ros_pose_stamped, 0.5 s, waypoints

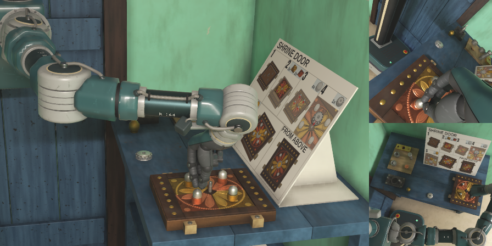R 388 -517 74, 0 0 -100, -16 99 0, 0, tips 16 43 123, 24 52 125, 6 50 124, -10 41 61, -21 40 55. Base. Camera 45 -1595 653, 25 89 -37, 97 -26 3
pose: {position: {x: 0.3884, y: -0.5174, z: 0.0740}, orientation: {x: 0.082, y: -0.997, z: 0.001, w: 0.003}}
gripper: {position: 0.0000}
thumb: {thumb_x: 0.0158, thumb_y: 0.0428, thumb_z: 0.1229}
index: {index_x: 0.0237, index_y: 0.0523, index_z: 0.1248}
middle: {middle_x: 0.0058, middle_y: 0.0501, middle_z: 0.1243}
ring: {ring_x: -0.0096, ring_y: 0.0411, ring_z: 0.0611}
little: {little_x: -0.0213, little_y: 0.0398, little_z: 0.0553}
base: {forward: 0.0000, left: 0.0000, turn_left: 0.000}

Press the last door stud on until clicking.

pose: {position: {x: 0.4615, y: -0.5170, z: 0.0713}, orientation: {x: 0.083, y: -0.997, z: 0.003, w: 0.002}}
thumb: {thumb_x: 0.0158, thumb_y: 0.0507, thumb_z: 0.1204}
index: {index_x: 0.0225, index_y: 0.0477, index_z: 0.1234}
middle: {middle_x: 0.0058, middle_y: 0.0471, middle_z: 0.1226}
ring: {ring_x: -0.0101, ring_y: 0.0412, ring_z: 0.0609}
little: {little_x: -0.0209, little_y: 0.0405, little_z: 0.0543}
base: {forward: 0.0001, left: -0.0001, turn_left: 0.000}
